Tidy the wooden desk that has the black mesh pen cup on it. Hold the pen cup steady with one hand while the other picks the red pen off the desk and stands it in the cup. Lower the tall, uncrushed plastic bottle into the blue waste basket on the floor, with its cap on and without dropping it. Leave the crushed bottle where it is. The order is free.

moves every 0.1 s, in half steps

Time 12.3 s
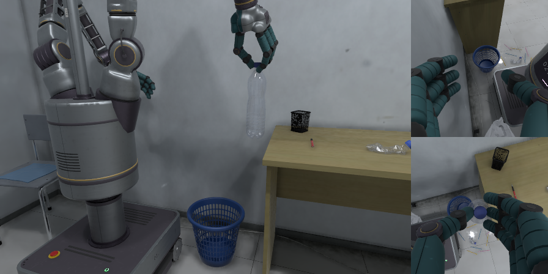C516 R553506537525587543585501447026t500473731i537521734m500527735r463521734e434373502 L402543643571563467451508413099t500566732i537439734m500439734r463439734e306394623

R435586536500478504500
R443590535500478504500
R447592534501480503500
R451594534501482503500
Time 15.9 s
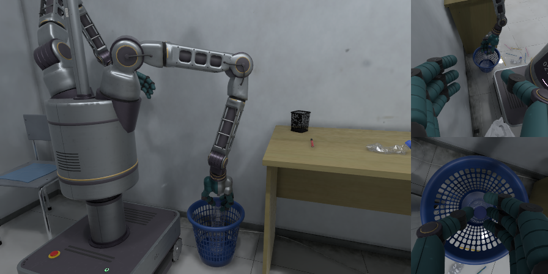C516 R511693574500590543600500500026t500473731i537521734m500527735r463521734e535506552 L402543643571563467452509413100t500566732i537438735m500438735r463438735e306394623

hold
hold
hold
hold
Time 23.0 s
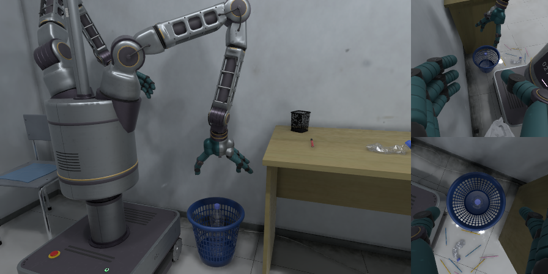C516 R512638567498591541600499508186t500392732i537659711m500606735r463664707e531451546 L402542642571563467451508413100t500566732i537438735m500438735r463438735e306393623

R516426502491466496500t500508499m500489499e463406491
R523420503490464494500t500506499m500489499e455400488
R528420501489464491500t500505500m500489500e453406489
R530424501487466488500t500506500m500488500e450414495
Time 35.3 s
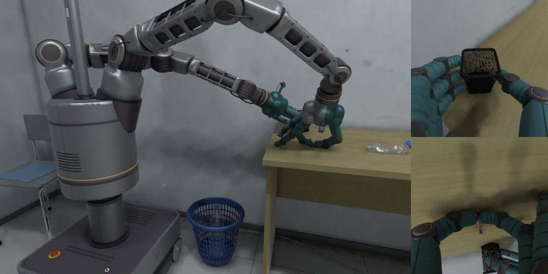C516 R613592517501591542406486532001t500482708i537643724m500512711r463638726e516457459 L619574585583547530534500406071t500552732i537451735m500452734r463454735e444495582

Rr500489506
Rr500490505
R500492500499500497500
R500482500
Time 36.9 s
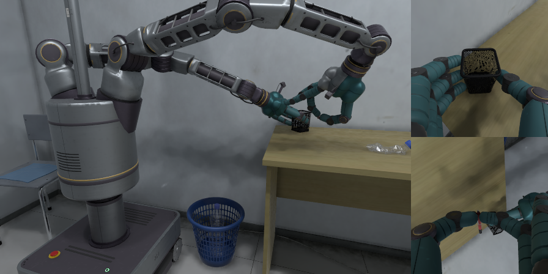C516 R616559515480580557435446553001t500482708i537635728m500511711r463625732e523463469 L619574585583547530534500406071t500552732i537451735m500452734r463454735e444494582

R503468508504526528500
R502468512504526528500
R501470513503526529500
R501472518503528529500
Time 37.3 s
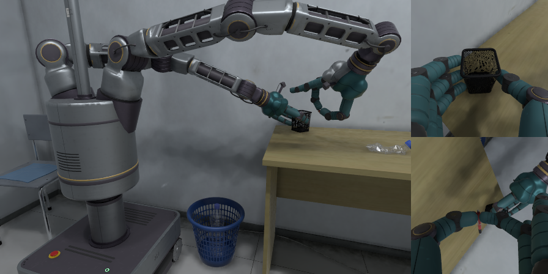C516 R618553518476574563459433562001t500482708i537635728m500511711r463625732e527469473 L619574585583547530534500406071t500552732i537451735m500452734r463454735e444494582

R500474522502528527500
R498474521502526527500
R500470522502526527500
R500472526501526529500
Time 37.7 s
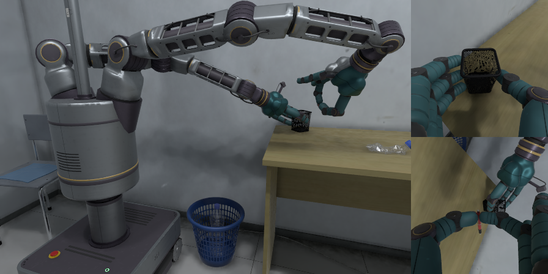C516 R619548522475568569486427567001t500482708i537635728m500511711r463625732e529472476 L619574585583547530534500406071t500552732i537451735m500452734r463454735e444494582

R499472530501526529500
R499472530501526529500
R499472528502526527500t500504498m500490493
R500470530502524527500
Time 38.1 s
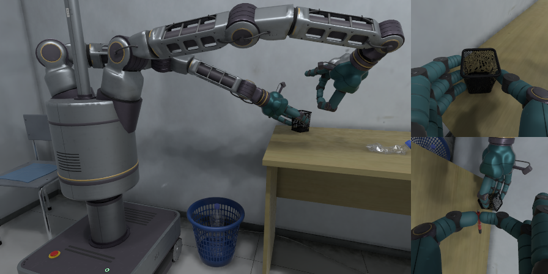C516 R620542528475563573515428567001t500482708i537635728m500511711r463625732e530473478 L619574585583547530534500406071t500552732i537451735m500452734r463454735e444494582

R500470532501524529500
R501470535501524529500
R501472535501524529500
R501470535501524529500t500505497m500495498
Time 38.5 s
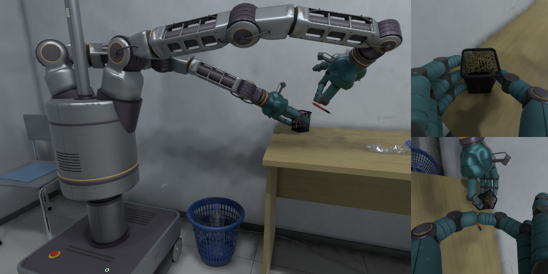C516 R621537535476558578542434563000t500483707i537635728m500507707r463625732e531473481 L619574585583547530534500406071t500552732i537451735m500452734r463454735e444494582

R503470536501526529500t500505498
R501474529502520522500
R498484514502510512500
Rt500505498m500494498
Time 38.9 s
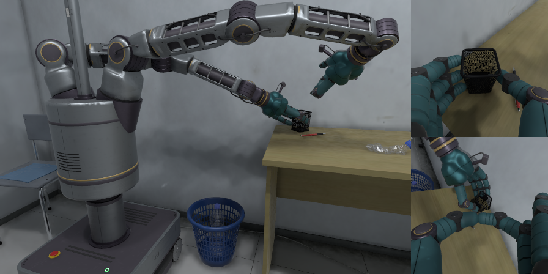C516 R623533541477555581560443556000t500484707i537635728m500507708r463625732e531471481 L619574585583547530534500406071t500552732i537451735m500452734r463454735e444494582

hold
Rt500503499i500503498m500497500r500492503
R494496500500500500500t500500499i500504497m500500501r500497501
R497496501496504505500t500498500i500504497m500503501r500505498 L494494500
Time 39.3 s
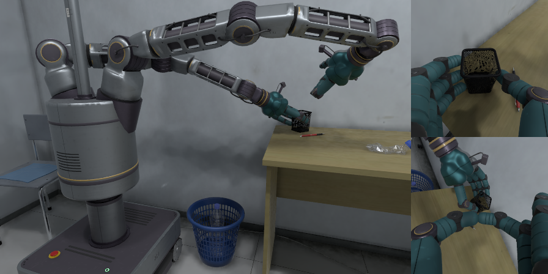C516 R623533542477554581561443555000t500483708i537633730m500508709r463620734e531471481 L619574585583547530534500406071t500552732i537451735m500452734r463454735e444494582

R504496502492510510500t500493500i500518488m500511501r500526487 L489496500
R509496504486518514500t500488501i500530478m500517501r500531483 L487494501
R516498504482524518500t500489500i500526481m500516501r500533478 L483494499
R518498503481526520500i500515488r500520485 L481494499
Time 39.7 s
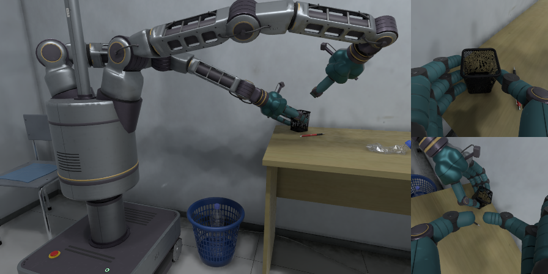C516 R626534542480559578572455553020t500474708i537652717m500522710r463651718e531468483 L618574585583546530534500406071t500552732i537451735m500452734r463454735e443493585

R520498504481526520500i500508494r500513489 L479496498
R518500503481528520500t500499500m500501500 L482496501
R516500504481528520500i500506494 L485494500
R516500502482528518500t500501500i500507494 L489494500
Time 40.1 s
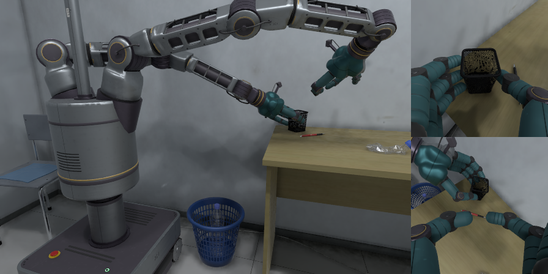C516 R631535543485567573588475541027t500471708i537659711m500526711r463663707e532465487 L614574585583546530534500406071t500552732i537451735m500452734r463454735e442490588

R516500504482528517500
R514502503482530517500
R512502503482530517500 L496496498
R514502503483530515500
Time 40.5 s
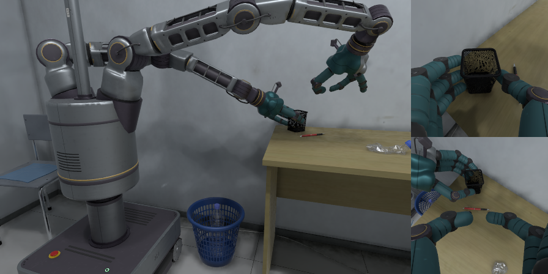C516 R635537543489574566597493524026t500472708i537664707m500526711r463664707e532460491 L614574585583547530534500406071t500552732i537451735m500452734r463454735e442490589

R513502505483530515500
R511504505483532515500
R511502505481532514500
R510502506482532512500
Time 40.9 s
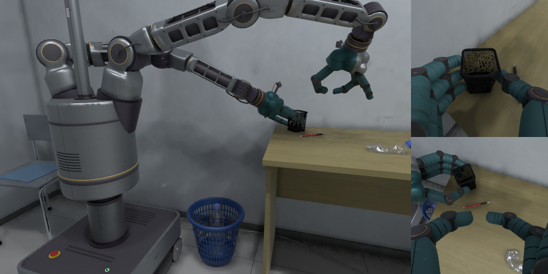C516 R638539544494581558600507501026t500472708i537664707m500526711r463664707e531455495 L614574585583547530534500406071t500552732i537451735m500452734r463454735e442490589

R510504506482532512500
R509504504484532513500
R510506506482532512500
R510506506483532510500
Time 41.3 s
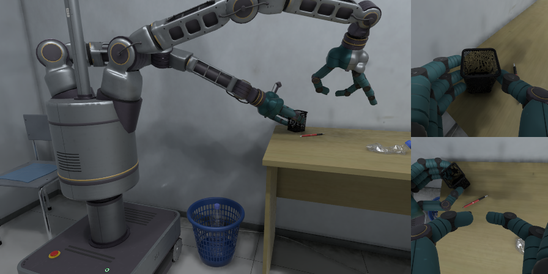C516 R642541545498587549596516476026t500472708i537664707m500526711r463664707e531451501 L614574585583547530534500406071t500552732i537451735m500452734r463454735e442490589

R507506509483532510500
R508508507483532510500
R507508509481532509500
R509512510482532508500
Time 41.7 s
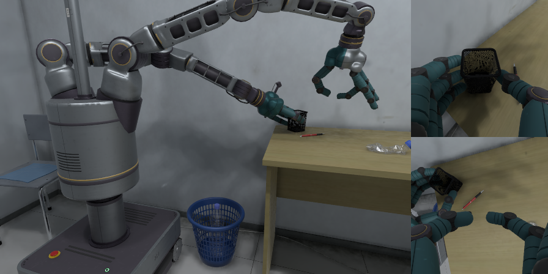C516 R644544547500593538585520451026t500472708i537664707m500526711r463664707e532449508 L614574585583547530534500406071t500552732i537451735m500452734r463454735e442490589

R506512511482532508500
R506514511482534508500
R505516513482534508500
R504522517482532506500
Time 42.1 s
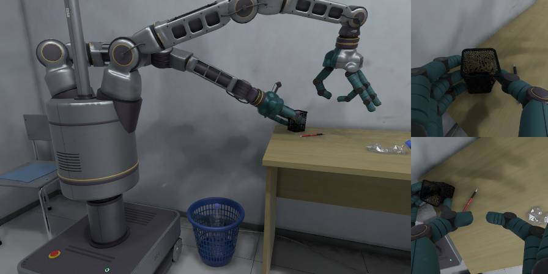C516 R646548549501597525569517429026t500472708i537664707m500526711r463664707e533451517 L614574585583547530534500406071t500552732i537451735m500452734r463454735e442490589

R502526516482532506500
R499528519482534506500
R496532520481534503500
R492538525481534503500
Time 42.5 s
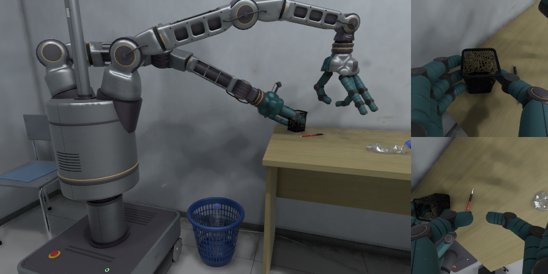C516 R647555553501599512548510413026t500472708i537664707m500526711r463664707e535455527 L614574585583547530534500406071t500552732i537451735m500452734r463454735e442490589

R489544528482534501500
R485554533484534502500
R480558533483534499500
R476558531485530500500
